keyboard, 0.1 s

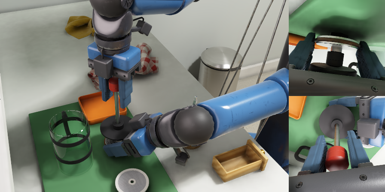R -57 420 534, 0 100 0, 86 0 -50, 36. L -54 547 531, -68 61 42, -53 0 -85, 71. Base. Camera 579, 0 62 79, 100 -1 0

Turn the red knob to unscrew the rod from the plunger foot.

R> e12 L> x6
